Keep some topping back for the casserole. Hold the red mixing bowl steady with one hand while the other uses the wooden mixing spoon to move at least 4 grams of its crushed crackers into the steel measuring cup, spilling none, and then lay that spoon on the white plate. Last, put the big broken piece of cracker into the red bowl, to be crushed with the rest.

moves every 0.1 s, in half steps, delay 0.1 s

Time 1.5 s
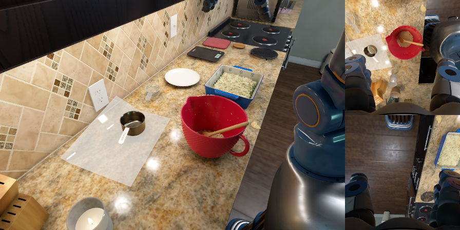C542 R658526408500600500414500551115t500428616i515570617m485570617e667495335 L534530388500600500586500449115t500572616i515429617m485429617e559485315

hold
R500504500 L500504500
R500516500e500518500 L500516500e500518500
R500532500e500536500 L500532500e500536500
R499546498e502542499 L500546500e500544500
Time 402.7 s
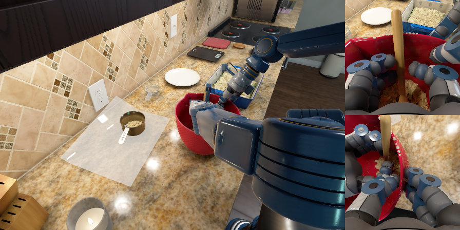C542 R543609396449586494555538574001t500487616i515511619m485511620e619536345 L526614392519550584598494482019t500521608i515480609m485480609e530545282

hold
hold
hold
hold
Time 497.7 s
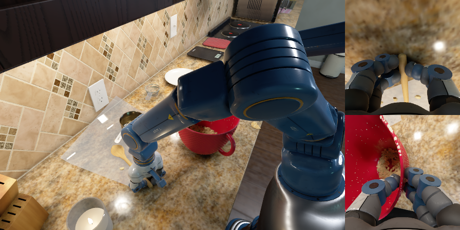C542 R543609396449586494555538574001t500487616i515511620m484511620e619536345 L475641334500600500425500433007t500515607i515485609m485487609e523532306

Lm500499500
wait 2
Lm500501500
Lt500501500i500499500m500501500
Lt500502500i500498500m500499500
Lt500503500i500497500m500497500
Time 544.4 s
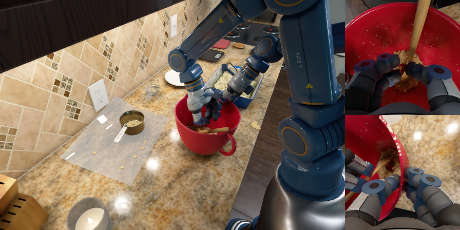C542 R543609396449586494555538574001t500487616i515511620m485512620e619536345 L526611373544585470433508426009t500517608i515485610m485486610e549513356

L493506485489514473500
L498508484492512476500
L506512485495506486500i500499500
L513516485498502494500
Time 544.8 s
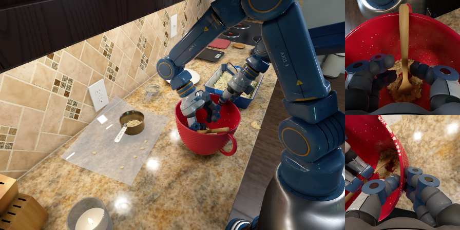C542 R543609396449586494555538574001t500487616i515511620m485512620e619536345 L524612369557571459428518433022t500523608i515479609m485479609e544520368

L510512490499502498500
L505504496
hold
hold
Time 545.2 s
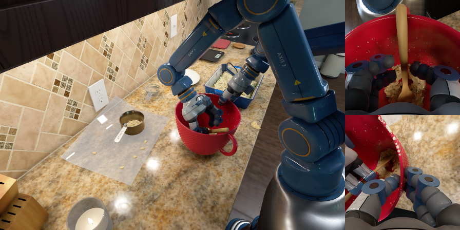C542 R543609396449586494555538574001t500487616i515510620m485512620e619536345 L526615367558569457428519433022t500523608i515479609m485479609e543521369

hold
hold
hold
hold
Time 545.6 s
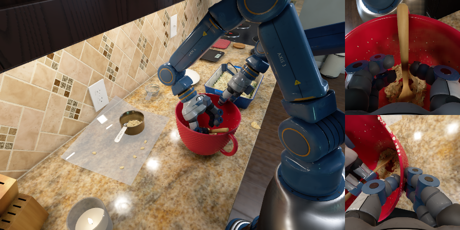C542 R543609396449586494555538574001t500487616i515510620m485512620e619536345 L526615367558569457428519433022t500523608i515479609m485479609e543521369

hold
hold
hold
hold
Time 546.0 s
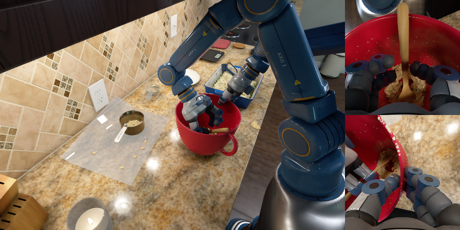C542 R543609396449586494555538574001t500487616i515510620m485512620e619536345 L526615367558569457428519433022t500523608i515479609m485479609e543520369

hold
hold
hold
hold
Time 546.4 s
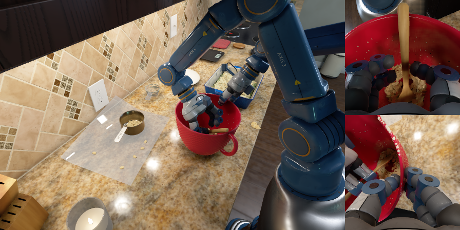C542 R543609396449586494555538574001t500487616i515510620m485512620e619536345 L526615367558569457428519433022t500523608i515479609m485479609e543520369

hold
hold
hold
hold
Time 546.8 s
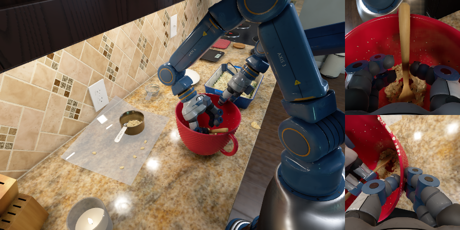C542 R543609396449586494555538574001t500487616i515510620m485512620e619536345 L526615367558569457428519433022t500523608i515479609m485479609e543520369

hold
hold
hold
hold
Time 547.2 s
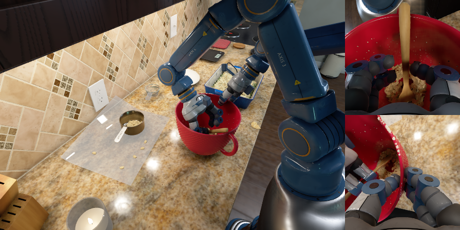C542 R543609396449586494555538574001t500487616i515510620m485512620e619536345 L526615367558569457428519433022t500523608i515479609m485479609e543520369

hold
hold
hold
hold
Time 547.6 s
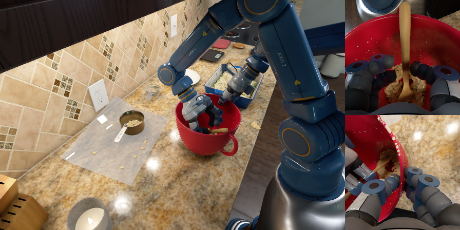C542 R543609396449586494555538574001t500487616i515510620m485512620e619536345 L526615367558569457428519433022t500523608i515479609m485479609e543520369

hold
hold
hold
hold
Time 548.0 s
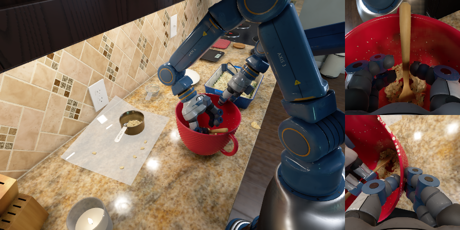C542 R543609396449586494555538574001t500487616i515510620m485512620e619536345 L526615367558569457428519433022t500523608i515479609m485479609e543520369

hold
hold
hold
hold
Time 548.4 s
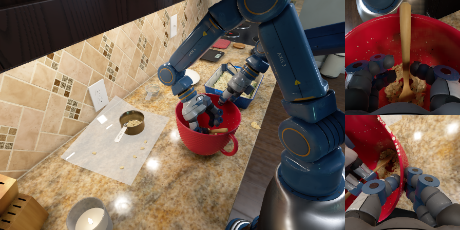C542 R543609396449586494555538574001t500487616i515510620m485512620e619536345 L526615367558569457428519433022t500523608i515479609m485479609e543520369

hold
hold
hold
hold
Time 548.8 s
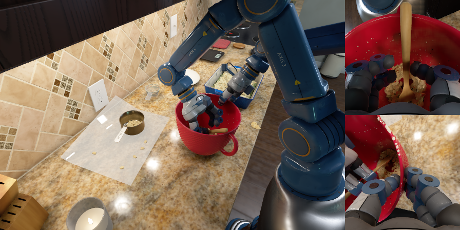C542 R543609396449586494555538574001t500487616i515510620m485512620e619536345 L526615367558569457428519433022t500523608i515479609m485479609e543520369

hold
Ri500496498m499497499
hold
hold
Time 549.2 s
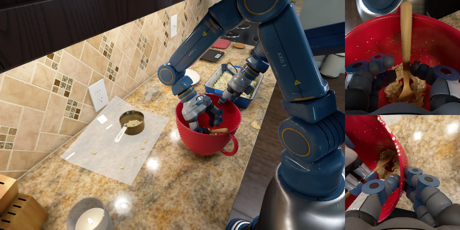C542 R543609396449586494555538574001t500487616i515510620m485512621e619536345 L526615367558569457428519433022t500523608i515479609m485479609e543520369

hold
hold
hold
L500502497498502501500t500498500i500502500m500502500
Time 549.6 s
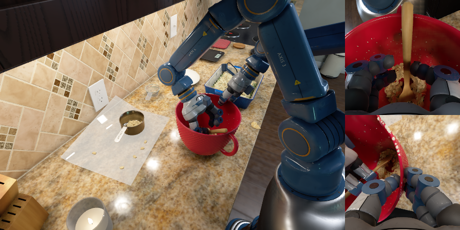C542 R543609396449586494555538574001t500487616i515510620m485511621e619536345 L526615367558569457428519433022t500523608i515479609m485479609e543520369

L499504496496506501500t500498499i500501500m500501500
L501508494494510502500t500498500i500502500m500502500
L503508490494510502500t500498499
L505508491t500499500
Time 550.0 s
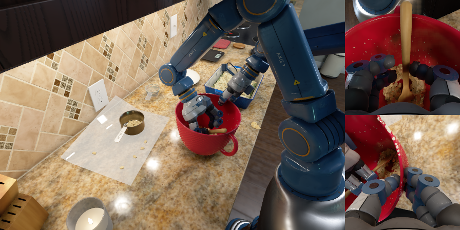C542 R543609396449586494555538574001t500487616i515510620m485511621e619536345 L526616366555569453425516436020t500522608i515480609m485480609e543521370

L507508492
L504506495
hold
hold
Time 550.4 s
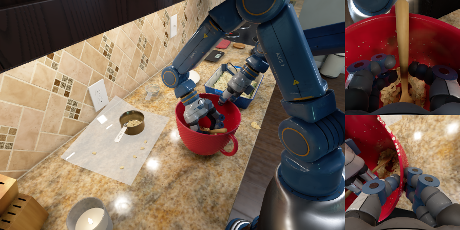C542 R543609396449586494555538574001t500487616i515510620m485511621e619536345 L527617365554568450423515437018t500521607i515480609m485481609e543521371

hold
hold
hold
hold
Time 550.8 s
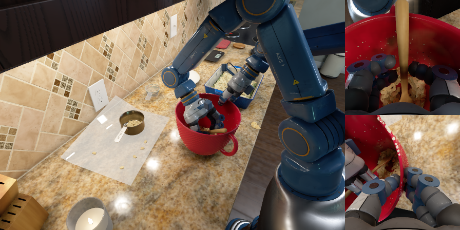C542 R543609396449586494555538574001t500487616i515510620m485511621e619536345 L527617365554568451423515437018t500521608i515481609m485481609e543521371

hold
hold
L497498500t500496500i500505500m500505500
L496498498
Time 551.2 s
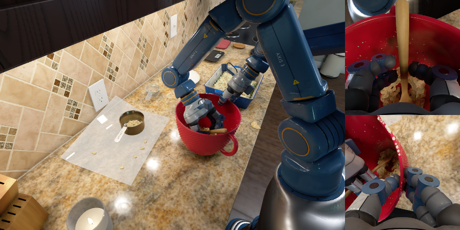C542 R543609396449586494555538574001t500487616i515510620m485511621e619536345 L527617365554568451423515437018t500521608i515481609m485481609e543521371

Lt500499500i500501500m500501500
Lt500496498i500503498m500503498
Lt500499500i500501500m500501500
Lt500498499i500502499m500502499
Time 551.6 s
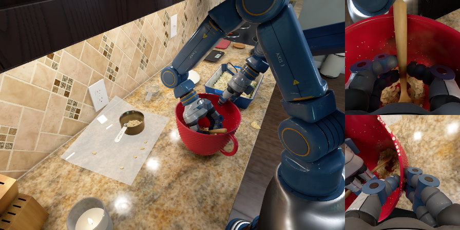C542 R543609396449586494555538574001t500487616i515510620m485511621e619536345 L527617364554568451423515437012t500518607i515484609m485484609e543521371

Lt500497498i500503498m500504498
L500500500t500496497i500504498
hold
Lt500497498i500502499
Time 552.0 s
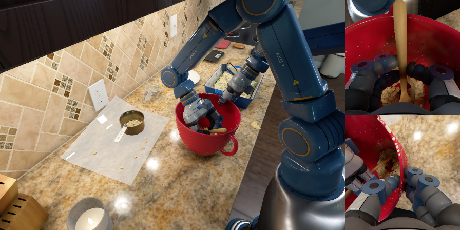C542 R543609396449586494555538574001t500487616i515510620m485511621e619536345 L527617364554568451423515437009t500516607i515485608m485486608e543521371

hold
Lm500502499
hold
Lt500498499
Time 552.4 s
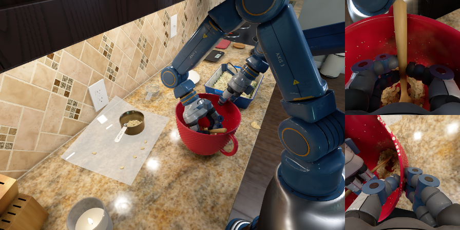C542 R543609396449586494555538574001t500487616i515510620m485511621e619536345 L527617364554568451423515437008t500516607i515486608m485486608e543521371

hold
hold
hold
hold
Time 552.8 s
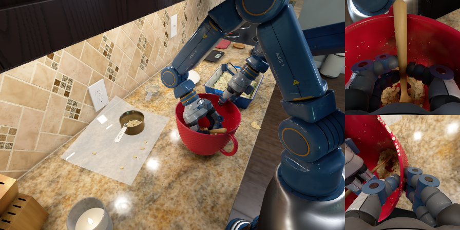C542 R543609396449586494555538574001t500487616i515510620m485511621e619536345 L527617364554568451423515437008t500516607i515486608m485486608e543521371

hold
Li500501500
hold
hold
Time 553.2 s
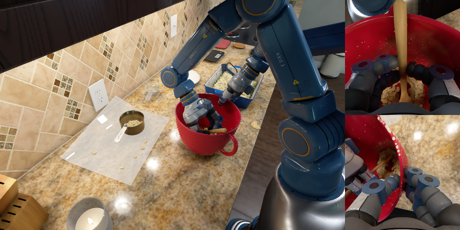C542 R543609396449586494555538574001t500487616i515510620m485511621e619536345 L527617364554568451423515437008t500516607i515486608m485486608e543521371

hold
hold
hold
hold
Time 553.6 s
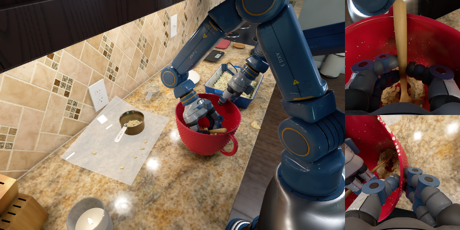C542 R543609396449586494555538574001t500487616i515510620m485511621e619536345 L527617364554568451423515437009t500516607i515485609m485486609e543521371

hold
hold
Li500502499
hold
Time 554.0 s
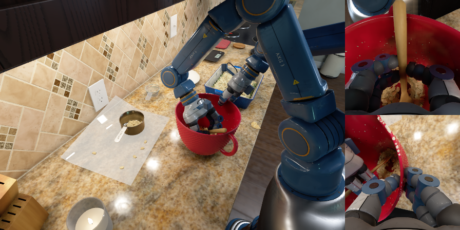C542 R543609396449586494555538574001t500487616i515510620m485511621e619536345 L527617364554568451423515437009t500516607i515485609m485486609e543521371

hold
hold
hold
hold
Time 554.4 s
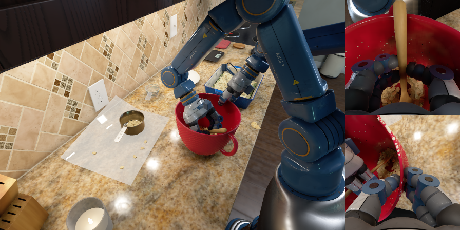C542 R543609396449586494555538574001t500487616i515510620m485511621e619536345 L527617364554568451423515437008t500516607i515486609m485486609e543521371

hold
hold
hold
hold
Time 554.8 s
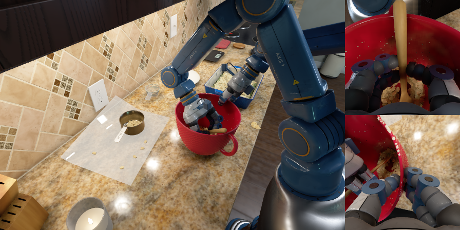C542 R543609396449586494555538574001t500487616i515510620m485511621e619536345 L527617364554568451423515437008t500516607i515486609m485486609e543521371

hold
hold
hold
hold
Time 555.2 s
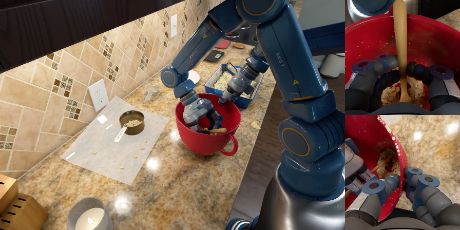C542 R543609396449586494555538574001t500487616i515510620m485511621e619536345 L527617364554568451423515437008t500516607i515486609m485486609e543521371

hold
hold
L500498500496506505500
L500496500493512511500
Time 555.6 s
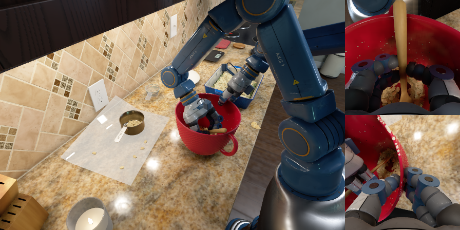C542 R543609396449586494555538574001t500487616i515510620m485511621e619536345 L527617364554568451423515437008t500516607i515486609m485486609e543521371

L501494502492518516500
L502496499489522519500
L500498500490524520500
L500498500490524520500
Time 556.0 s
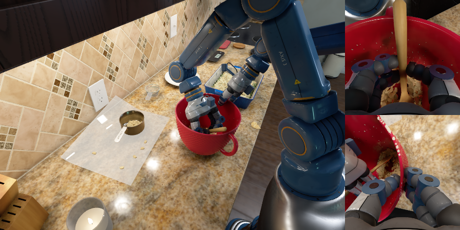C542 R543609396449586494555538574001t500487616i515510620m485511621e619536345 L527616364539570440415502447008t500517607i515486609m485486609e546519369

L500498500489524521500
Rt500505497m500497498 L500500500488524520500
L500504500489522519500t500498499m500501500
L502504499492518516500
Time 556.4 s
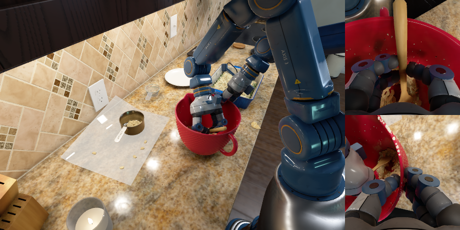C542 R543609396449586494555538574001t500487616i515510620m485511621e619536345 L527616364516569429408485464008t500517607i515486609m485486609e549517369

L502502499496510508500
hold
L500500500500500500500
hold
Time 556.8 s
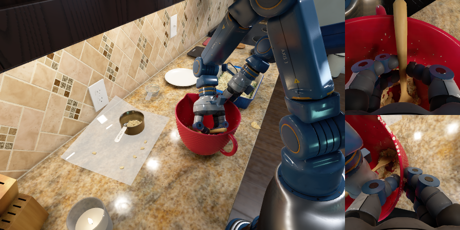C542 R543609396449586494555538574001t500487616i515510620m485511620e619536345 L527617364505567426407477473009t500517607i515486609m485485609e551517369

hold
Lt500499499i500501499
Lt500499500i500501500m500501500
Lt500501500i500499500m500499500
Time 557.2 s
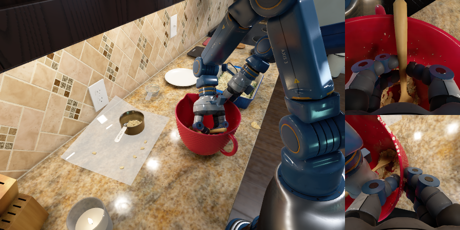C542 R543609396449586494555538574001t500487616i515510620m485511620e619536345 L527617364505567426407477473009t500517607i515486609m485485609e551517369

Lt500502500i500498500m500498500
Lt500502500i500498500m500497500
Li500498500m500498500
Li500498500m500498500
